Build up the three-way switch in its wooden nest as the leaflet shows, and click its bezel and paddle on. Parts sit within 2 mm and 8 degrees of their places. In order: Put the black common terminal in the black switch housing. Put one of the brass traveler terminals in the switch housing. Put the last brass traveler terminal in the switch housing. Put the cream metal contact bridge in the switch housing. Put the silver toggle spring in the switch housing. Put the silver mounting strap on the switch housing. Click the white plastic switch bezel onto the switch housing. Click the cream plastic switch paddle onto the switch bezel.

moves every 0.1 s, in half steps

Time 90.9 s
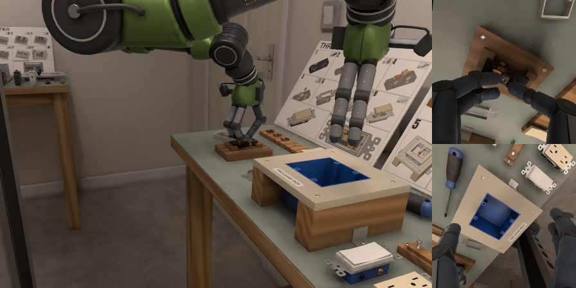C519 R552533378499600500453499412126t500427646i512572647m488572647e461497374 L520567461499600494571505570009t500514629i512487630m488488631e425496474

R489490516500492500500t500511500i500489500m500489500 L498472501
R483482533501482498500t500511499i500490499m500490499 L496466501
R470480556501470498500t500511500i500489500m500489500 L496458501502502499500
R462484577500458500500t500511500i500489500m500489500 L496448501504502499500
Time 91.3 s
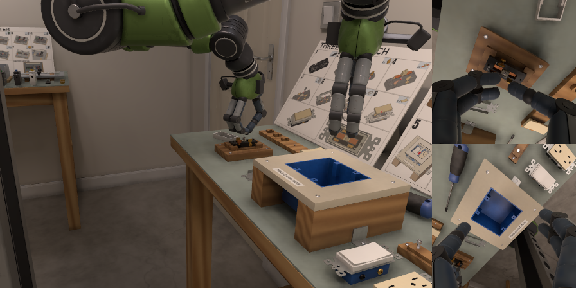C519 R551531382500600500459500409097t500442646i512557647m488557647e460497374 L520563461499600494571505570009t500514629i512487630m488488631e424496474

R450488596500448500500t500512500i500488500m500488500 L495434503505502497500
R444492613502440501500t500511497i500489497m500489497 L494420507505500497500
R438496626504432499500t500511492i500489492m500489492 L492404514503496497500
R435500636507428498500t500513485i500487485m500487485 L489394524502494494500
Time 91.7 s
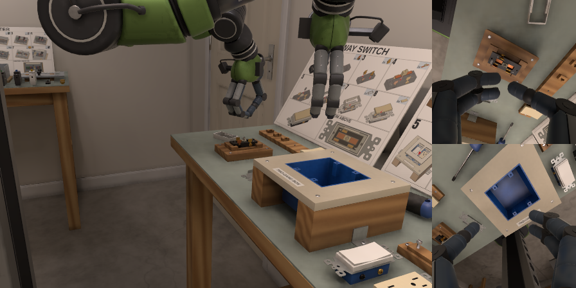C519 R543530398500600500488500401067t500457643i512542644m488542644e458497375 L519551462501600496571502570009t500514629i512487630m488488631e423497474

R434510641507424496500t500510489i500491491m500491491 L482390543500488494500
R434524639507426496500t500503499i500498500m500498500 L473394565501482496500
R438554624506432500500t500501496i500498496m500499496 L460416593500474500500
R445586601503442503500t500501499i500499499m500499499 L447442616501468504500
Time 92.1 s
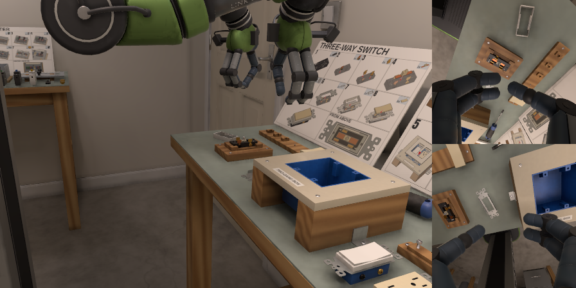C519 R535532417502600502523502403052t500465634i512534636m488534636e457497377 L517537469504600497567500574009t500514629i512487630m488488631e420497476

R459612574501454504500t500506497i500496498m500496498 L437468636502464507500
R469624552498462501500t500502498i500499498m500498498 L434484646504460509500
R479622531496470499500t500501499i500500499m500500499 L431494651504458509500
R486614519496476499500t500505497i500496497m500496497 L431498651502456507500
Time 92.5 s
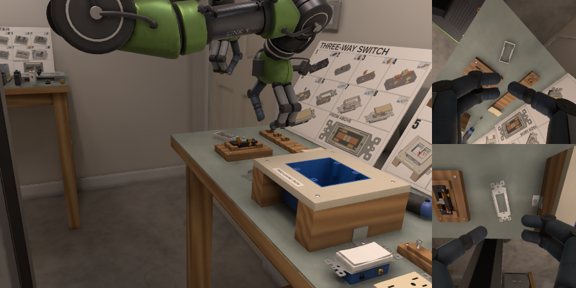C519 R528551429499600502549502413044t500469630i512531632m488531632e458497378 L507531492501600498549502587009t500514629i512487630m488488631e414497478

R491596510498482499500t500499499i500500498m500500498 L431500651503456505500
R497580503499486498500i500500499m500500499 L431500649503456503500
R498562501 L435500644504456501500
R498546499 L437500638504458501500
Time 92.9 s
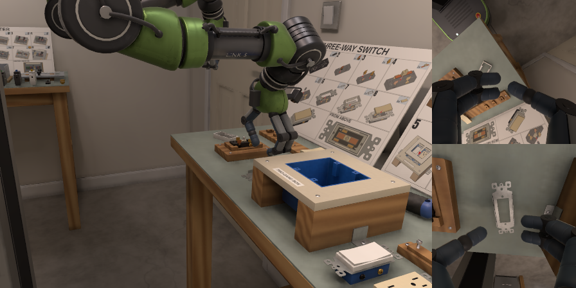C519 R528565431500600500556500417044t500469629i512530631m488530631e460497379 L497531515499600498527502596009t500514629i512487630m488488631e412498478

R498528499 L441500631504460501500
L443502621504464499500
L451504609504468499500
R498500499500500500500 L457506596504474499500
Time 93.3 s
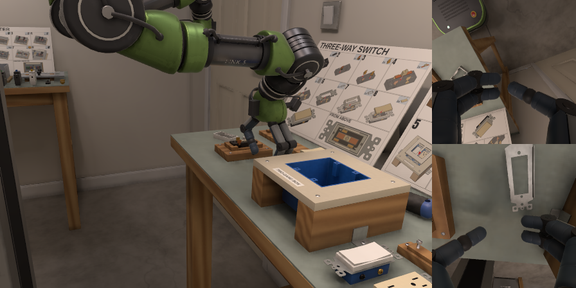C519 R528568431500600500556500417045t500468629i512530631m488530631e461497380 L488531535500600499507501600009t500514629i512487630m488488631e413497479

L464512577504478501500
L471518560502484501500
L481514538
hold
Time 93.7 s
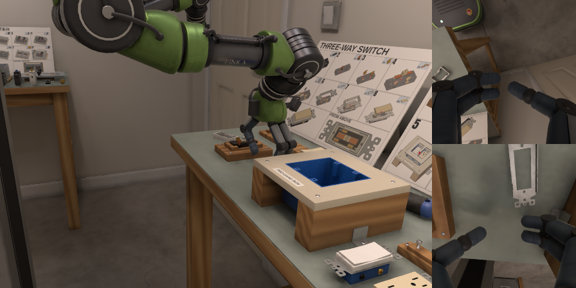C519 R528568431500600500557500417045t500468629i512530631m488530631e461497380 L484534546500600500497500600009t500514629i512487630m488488631e415497481

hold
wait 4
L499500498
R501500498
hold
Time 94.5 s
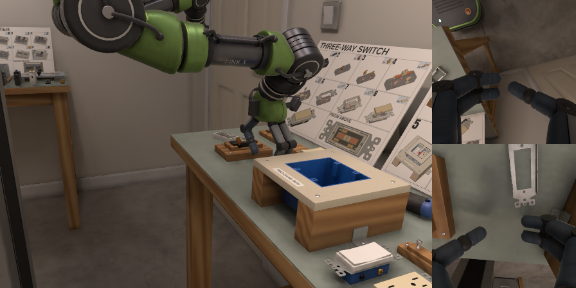C519 R528568431500600500557500417045t500468629i512530631m488530631e461497380 L484534547500600500497500600009t500514629i512487630m488488631e415497481

hold
hold
R516482502501496502500
R536468506501494502500
R568464511501492502500
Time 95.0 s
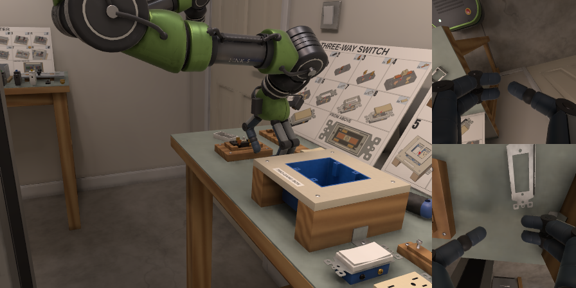C519 R529567431500600500557501418045t500468629i512530631m488530631e463497381 L483534547500600500497500600009t500514629i512487630m488488631e415497481

R588474512500492500500
R592494511
R581512508499496498500
R553522504 L499498498
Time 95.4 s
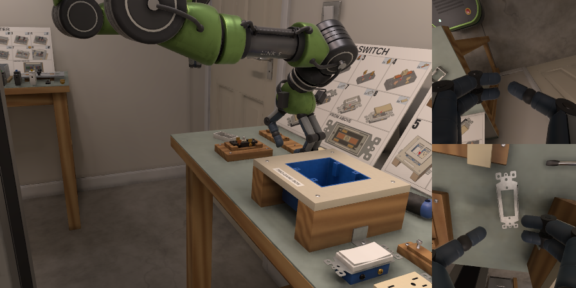C519 R543565433499600501560501420045t500468629i512530631m488530631e476494385 L484534547500600500497500600009t500514629i512487630m488488631e415497481

R527526501 L497498497
hold
R501512498
hold
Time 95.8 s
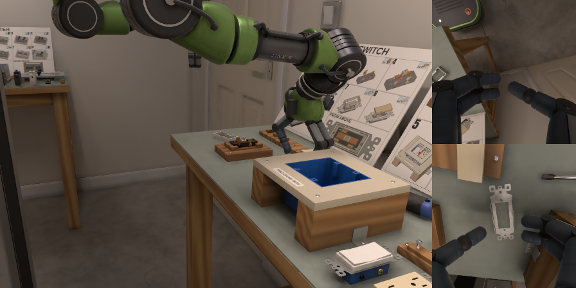C519 R547568433500600500561500421045t500468629i512530631m488530631e480492387 L483534546500600500497500600009t500514629i512487630m488488631e415497481

hold
hold
hold
R500510500
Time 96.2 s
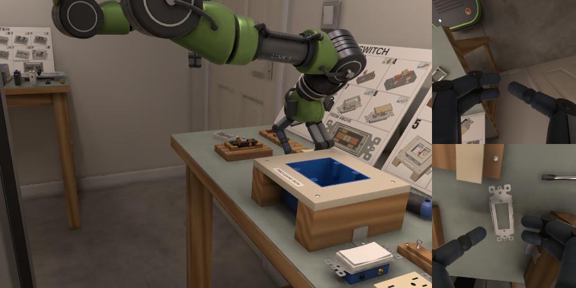C519 R547569433500600500561500421045t500468629i512530631m488530631e480492387 L484534546500600500497500600009t500514629i512487630m488488631e415497481

R498522499
R498530499
R498532499
R498528499
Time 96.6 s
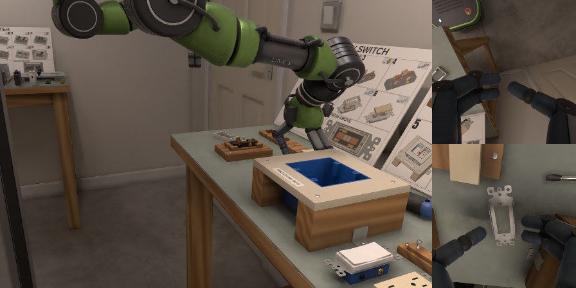C519 R547572433500600500561500421045t500468629i512530631m488530631e481492387 L483534546500600500497500600009t500514629i512487630m488488631e415497481

R498522499
R498516499
hold
hold
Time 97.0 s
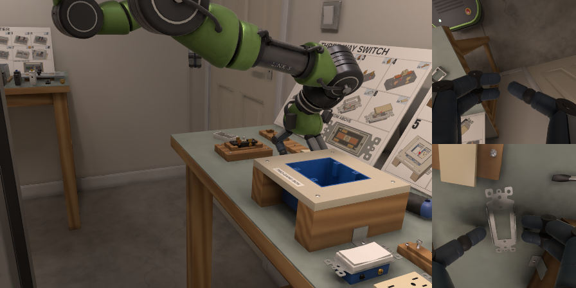C519 R547576433500600500561500421045t500468629i512530631m488530631e482491388 L484534546500600500497500600009t500514629i512487630m488488631e415497481

hold
hold
Rt500504500i500496500m500496500
Rt500512500i500488500m500488500
Rt500512500i500488500m500488500
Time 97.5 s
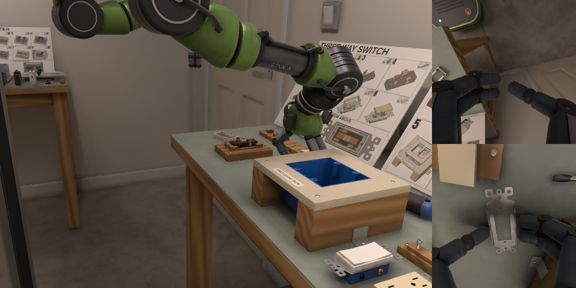C519 R547576433500600500561500421031t500475629i512523631m488523631e482491388 L483534546500600500497500600009t500514629i512487630m488488631e415497481

Rt500512500i500488500m500488500
Rt500500499i500499499m500499499
Rt500502498i500499498m500498498
Ri500498497
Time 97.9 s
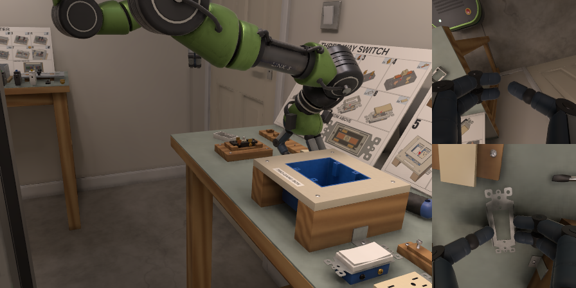C519 R547576433500600500561500421025t500478629i512520631m488520631e482491388 L483534546500600500497500600009t500514629i512487630m488488631e415497481

Rt500506498i500495498m500495498
hold
hold
R499492498t500507497i500494498m500494498
R498480499t500508497
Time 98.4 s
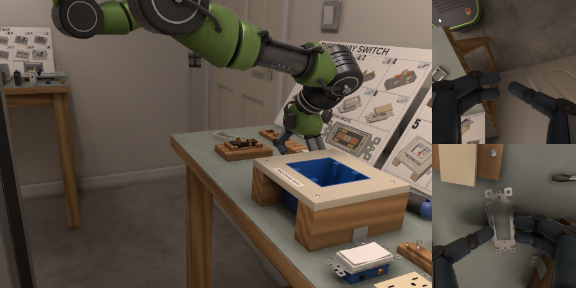C519 R547575433500600500561500421024t500479629i512520631m488520631e482491388 L483534546500600500497500600009t500514629i512487630m488488631e415497481

R495456503498504501500
R489436509498510501500t500509496i500493497m500493497
R471422529496516501500
R449420554496518501500
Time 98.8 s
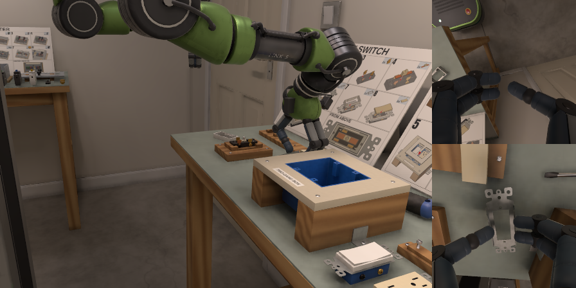C519 R545566436500600499556499417024t500479629i512520631m488520631e479493387 L484534546500600500497500600009t500514629i512487630m488488631e415497481

R422434580498520501500
R400454597499520502500
R388476604501522502500
R390492602504522501500
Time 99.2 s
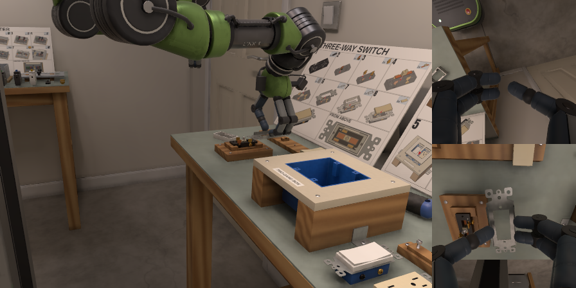C519 R533559448499600498548498412024t500479629i512520631m488520631e470495387 L483534546500600500497500600009t500514629i512487630m488488631e415497481

R405508588504520499500
R424518570505518497500
R452524545
R473526522
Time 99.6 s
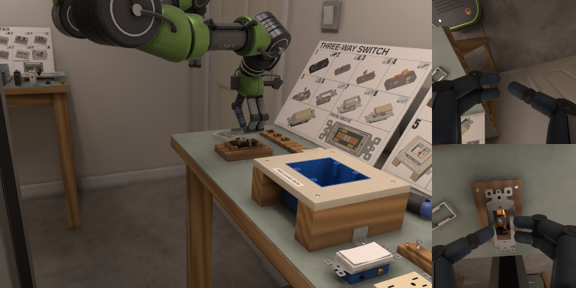C519 R520561461500600499539499408024t500479629i512520631m488520631e464496387 L483534547500600500497500600009t500514629i512487630m488488631e415497481

R490520507
hold
hold
hold
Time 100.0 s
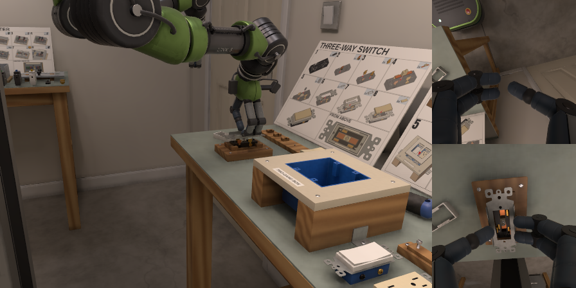C519 R519564462500600500539500408024t500479629i512520631m488520631e464496387 L484534547500600500497500600009t500514629i512487630m488488631e415497481

hold
R498500499495500496500
R498502501490500493500
R497502503486500492500
R498502501488500492500
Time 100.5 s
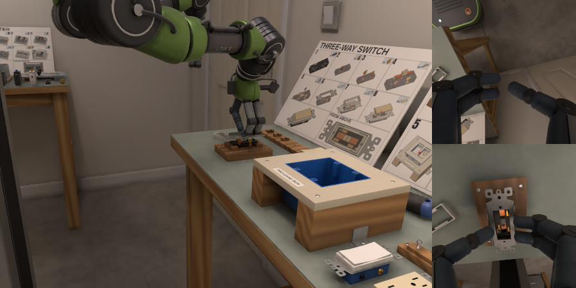C519 R519564462502600497538496408024t500479629i512520631m488520631e464496388 L483534546500600500497500600009t500514629i512487630m488488631e415497481

R498504501491500495500
R498504499
R501504496
hold
